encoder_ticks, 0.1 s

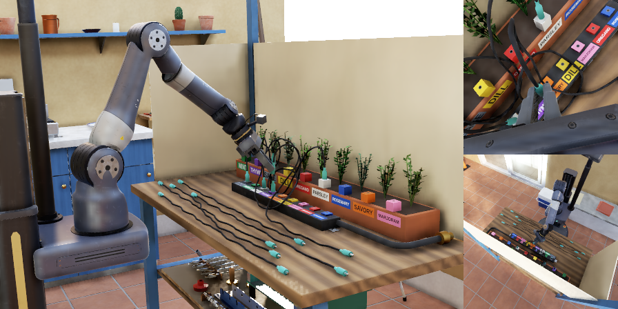R joints -12 34 92 -48 33 84, 604 26 128, 54 -30 -79, -56 -83 -7, 11. Torso joints 492. Base. Camera -290 -1504 505, 44 88 -19, 89 -45 -4
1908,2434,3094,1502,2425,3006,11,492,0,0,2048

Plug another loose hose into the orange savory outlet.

1910,2475,3110,1331,2392,3139,0,492,0,0,2048
